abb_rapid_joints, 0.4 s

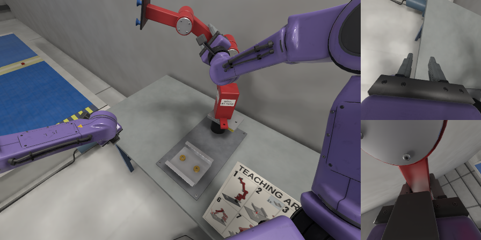R joints 153 10 0 105 -14 60 96, 699 -316 519, 98 -13 15, 20 52 -83, 44. L joints 101 31 65 99 -93 -80 -48, 598 131 196, 49 13 -86, 50 -85 16, 42. Torso joints 813. Base. Head -18 48. Camera 126 -24 747, 64 -21 -74, -31 -95 0
T_ROB_R: MoveAbsJ [153.1,10.4,0.0,105.0,-14.2,60.3,95.6], vmax, fine, tool0;
T_ROB_R: g_MoveTo 44.5;
T_ROB_L: MoveAbsJ [101.1,31.3,65.1,98.5,-93.4,-79.6,-48.2], vmax, fine, tool0;
T_ROB_L: g_MoveTo 41.8;
Set_torso [812.8];
Set_base [0.0,0.0,0.0];
Set_head [-18.0,48.0];

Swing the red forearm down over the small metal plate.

T_ROB_R: MoveAbsJ [160.1,24.3,-1.2,111.8,-43.8,56.4,107.1], vmax, fine, tool0;
T_ROB_R: g_MoveTo 34.3;
T_ROB_L: MoveAbsJ [101.2,31.4,65.1,98.6,-93.4,-79.6,-48.1], vmax, fine, tool0;
Set_base [-0.2,0.0,0.0];
Set_head [-17.9,48.0];
